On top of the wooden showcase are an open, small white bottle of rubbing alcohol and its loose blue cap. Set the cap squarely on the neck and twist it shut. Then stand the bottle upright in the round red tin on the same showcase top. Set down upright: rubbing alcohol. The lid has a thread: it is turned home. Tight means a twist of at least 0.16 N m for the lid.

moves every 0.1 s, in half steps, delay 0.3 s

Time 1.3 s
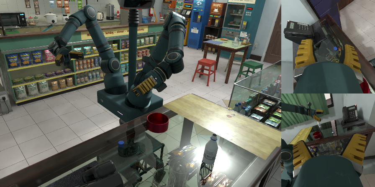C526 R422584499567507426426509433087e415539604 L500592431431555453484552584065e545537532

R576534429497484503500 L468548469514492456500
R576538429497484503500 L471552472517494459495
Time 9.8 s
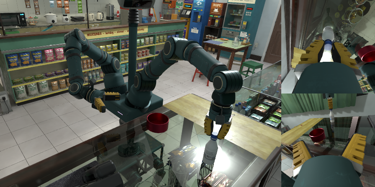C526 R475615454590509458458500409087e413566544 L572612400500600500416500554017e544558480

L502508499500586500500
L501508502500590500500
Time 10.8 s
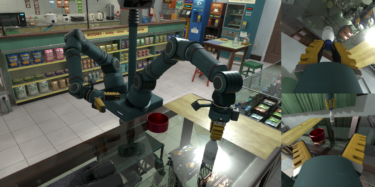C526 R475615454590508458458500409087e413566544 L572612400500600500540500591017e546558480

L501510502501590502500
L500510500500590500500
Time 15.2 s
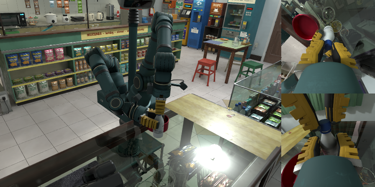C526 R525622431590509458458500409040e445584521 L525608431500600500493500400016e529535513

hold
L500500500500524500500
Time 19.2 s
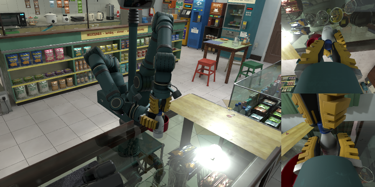C526 R525622431589509454454500411040e444584521 L525608431499600500409499459015e529535513

hold
hold
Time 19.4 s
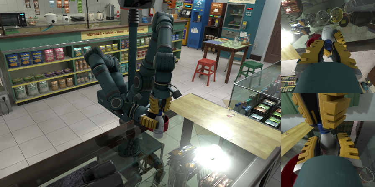C526 R525622431589509454454500411040e444584521 L525608431499600500409499460015e529535513

hold
hold
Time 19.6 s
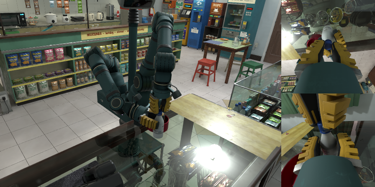C526 R525622431589509454454500411040e444584521 L525608431499600500408499460015e529535512

hold
hold
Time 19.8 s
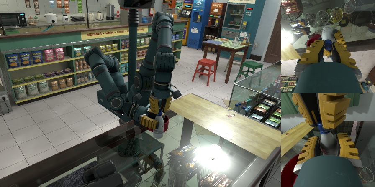C526 R525622431589509454454500411040e444584521 L525608431499600500408499460015e530535512

hold
hold
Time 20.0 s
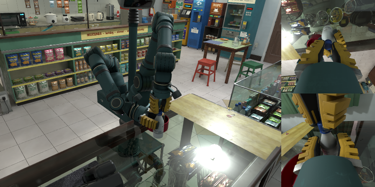C526 R525622431589509454454500411040e444584521 L525608431499600500408499460018e530535512

hold
L501490502496498498507
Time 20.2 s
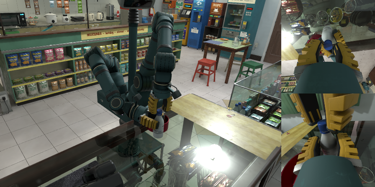C526 R525622431589509456456500410040e444584521 L525608431499600500408499461045e530535512

L503472503490494495500
R500490503 L518454511481490493503
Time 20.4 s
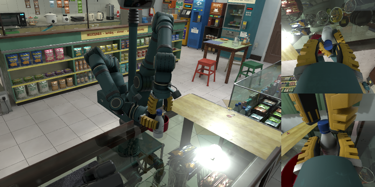C526 R525622431589509456456500410040e444584521 L525608431499600500408499461045e530535512

R500476506500498500500 L542440521471486491500
R501460520500494500500 L566442533462484490500e449480594
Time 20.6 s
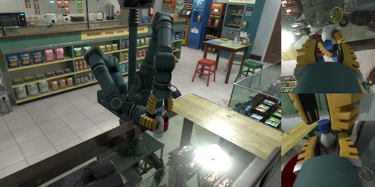C526 R525622431589509456456500410040e444584521 L525606431500600498408499460053e528535515

R503450543500490500500 L582454543460482490500e446486597
R504452563500490500500 L582468543462484490500
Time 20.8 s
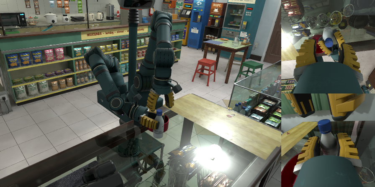C526 R525621431589509456456500410040e444583521 L528601432503599490410499457058e525533522

R504466578500490500500 L572474538467486492500e483500575
R506484577500490500500 L552480526475490495503e503502556
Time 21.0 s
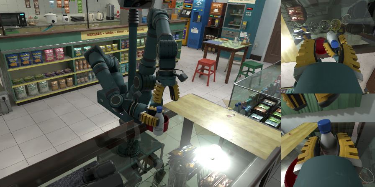C526 R525616434590509458458500409040e443578524 L535595436508597476413495452058e519531532

R505500567500490500500 L530486513485494497500e510504533
R504508547500492500500 L512494505e507502515
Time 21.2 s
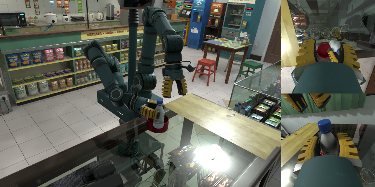C526 R526611441592509461461500408040e440573528 L544592441513592464415491447058e517531540

R501510528 L503498500e504502505
R501506513
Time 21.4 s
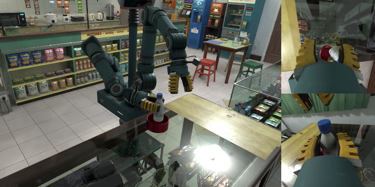C526 R526610449593509464464500407040e437570530 L549590443515589457417488446058e518531545

hold
hold
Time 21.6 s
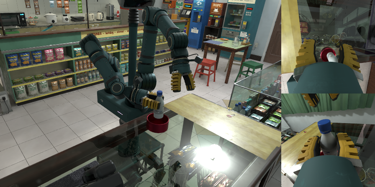C526 R526611454594509466466500406040e436569531 L549590444516588456417487445061e519531545

hold
L500500500
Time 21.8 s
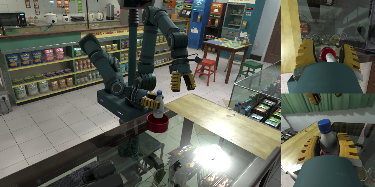C526 R526612455594509467467500406040e436569531 L549589444516588456417487445062e519531545

hold
hold
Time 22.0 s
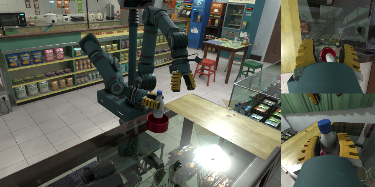C526 R526612455594509467467500406040e436569531 L549589444516588456417488445062e519531545

R500506500500498500500
R497514500
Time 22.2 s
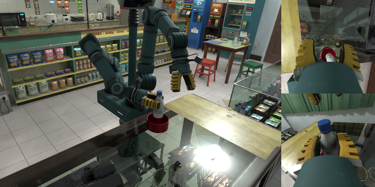C526 R526612455594509467467500406040e436569531 L549589444516588456417488445062e519531545

R497526500500498500500
R500534500
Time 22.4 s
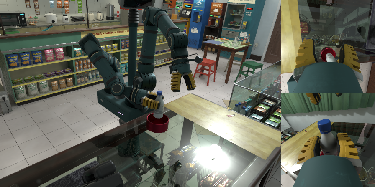C526 R526612455594509467467500406040e436569531 L550589444516588456417488445062e519531545

R500540500
R500540500
